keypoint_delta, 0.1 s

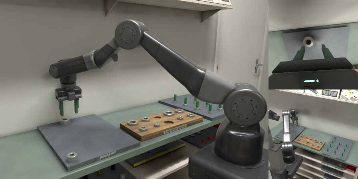R -317 341 993, -8 99 11, 82 0 58, 59. Base. Camera 420, 0 23 97, 100 0 0

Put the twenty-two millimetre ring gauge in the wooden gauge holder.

R480508501498500501498501501 B500500500
